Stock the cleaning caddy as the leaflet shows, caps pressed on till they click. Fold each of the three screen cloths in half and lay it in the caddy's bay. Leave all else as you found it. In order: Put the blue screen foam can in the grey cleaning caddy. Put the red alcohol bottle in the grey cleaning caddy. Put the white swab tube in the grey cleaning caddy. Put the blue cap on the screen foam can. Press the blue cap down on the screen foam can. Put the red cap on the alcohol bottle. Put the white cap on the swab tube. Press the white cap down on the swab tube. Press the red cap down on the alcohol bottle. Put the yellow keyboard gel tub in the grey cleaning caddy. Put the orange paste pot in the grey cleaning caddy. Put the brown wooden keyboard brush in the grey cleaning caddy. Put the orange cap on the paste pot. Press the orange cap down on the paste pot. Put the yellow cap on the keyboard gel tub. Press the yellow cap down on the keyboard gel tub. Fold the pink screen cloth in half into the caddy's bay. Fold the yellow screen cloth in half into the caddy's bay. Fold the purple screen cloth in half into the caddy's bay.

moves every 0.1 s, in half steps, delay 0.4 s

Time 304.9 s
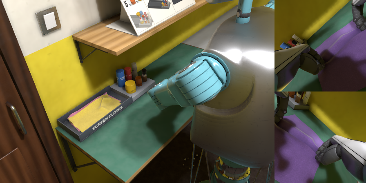C537 R574700553495600497426498568000t517542623i522556625m504557625e654609539 L542700517504600504574500433000t515458621i520446624m504445623e512650441

L504506498511500513500t502490497i500511497m500502500
L504506498514500515500t501494498i500507498m499500500e513516489
L500506498512500515500t500502501i500499500m500496501
L498506500507500509500t500509502i500491500m500492501e513516489
L496506502t500508503i501493501m500495502
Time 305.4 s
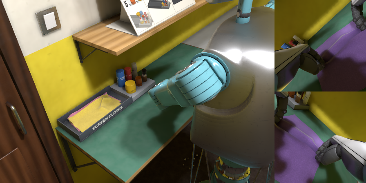C537 R574700553495600497426498568000t517542623i522556625m504557625e654609539 L542700517500600507574505433000t515459622i520446624m505446623e512650441

L496504504500500500500t500513502i501488501m500492501
L496502504498500498500t500509502i500496501m500497501
L496504504496500496500t500515501i500494500m500493500
L496504504496500496500t500512501i499500500m500499500
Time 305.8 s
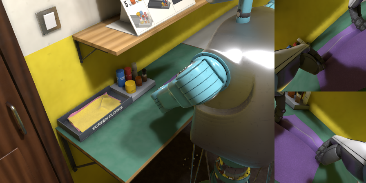C537 R574700553495600497426498568000t517542623i522556625m504557625e654609539 L542700517492599514573515433006t515462623i521443625m504441624e514652439

Lt500518501i500494500m500494500
L500502500t500518501
Lt500518501
Lt500515501
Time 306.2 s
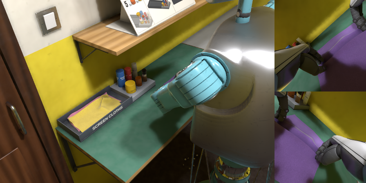C537 R574700553495600497426498568000t517542623i522556625m504557625e654609539 L541700518494599513573513433018t515468623i521435626m504435625e514653439

Lt500512501
hold
hold
Lt500509502
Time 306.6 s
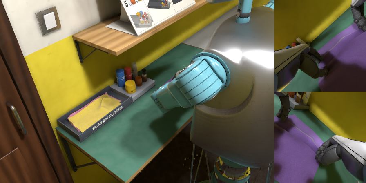C537 R574700553495600497426498568000t517542623i522556625m504557625e654609539 L541700518494599512573513433033t515478623i521430626m504430626e514652440

Lt500508502
Lt500507502
Lt500507501
Lt500507501
Lt500506501
L502510500498500496500
L500512500493500491500t500506500
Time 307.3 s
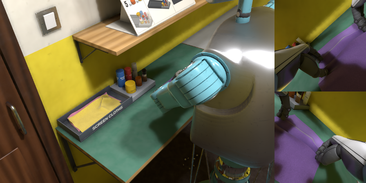C537 R574700553495600497426498568000t517542623i522556625m504557625e654609539 L541699518494599512573512433034t515479625i521429626m504430626e514652440

L498510500489500487500t500506500
L498508502486500485500
L498506502489500489500
Lt500505501
L502504500t501498500i500502500
L504504498t501487497i500507498m500503499
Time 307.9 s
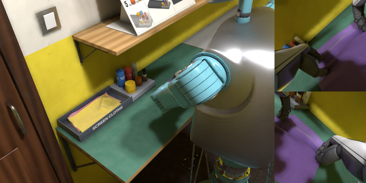C537 R574700553495600497426498568000t517542623i522556625m504557625e654609539 L541700518500600508574505433033t515478625i521429626m504430626e514652440

Lt502478495i500513497m500506498
L504504498t502474493i499515496m500509498
L504504498m500508498
Lt501488497i500508498m500507499
